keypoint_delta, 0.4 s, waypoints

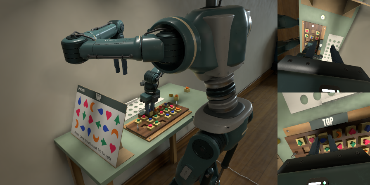R 8 568 1043, -11 99 12, 73 0 69, 28. L -115 307 991, 0 100 0, -69 0 73, 46. Base. Camera 628, -4 40 92, 100 9 0

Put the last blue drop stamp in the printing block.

R500503501503500501497500494 L500500500 B500500500
